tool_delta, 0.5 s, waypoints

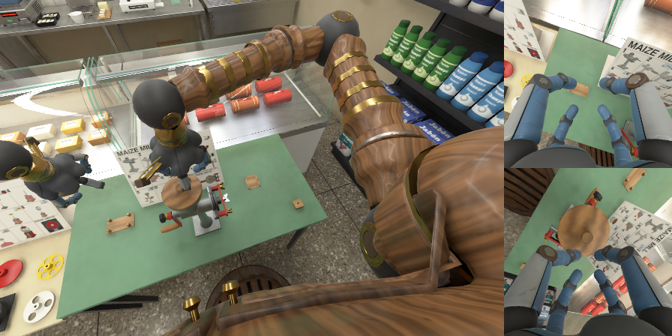R -200 485 324, -16 97 18, -26 -21 94, 43, tips 0 -31 179, 30 0 179, 0 31 179, -30 0 179. L -578 571 329, -25 91 34, 15 -31 94, 66, tips 0 43 179, 43 0 179, 0 -43 179, -43 0 179. Base. Camera 900, 0 82 57, 100 0 0

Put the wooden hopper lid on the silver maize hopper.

R335573541479490503499t500500499i500500500m500500500r499500500 L500500500500500500501t500500500i500500500m500500501r500500501 B500500500
